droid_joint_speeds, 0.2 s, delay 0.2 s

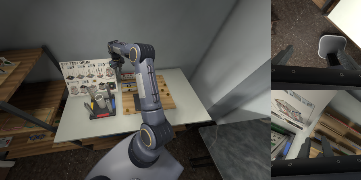R joints 14 47 0 57 -20 72 -9, 596 -377 1025, 0 0 -100, 2 -100 0, 26. L joints 5 9 -1 90 -20 79 -2, 423 331 1173, 0 0 -100, 0 -100 0, 110. Torso joints 595. Base. Head -42 52. Camera 29 -50 1601, 45 -41 -79, -67 -74 0

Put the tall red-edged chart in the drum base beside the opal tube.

[0.38, 0.26, 0.26, -0.47, -0.19, 0.12, -1.87, 0.76, 0.00, 0.00, 0.00, 0.00, 0.00, 0.00, 0.00, 0.00, 0.000, 0.000, 0.000, 0.00, 0.00, 0.00]
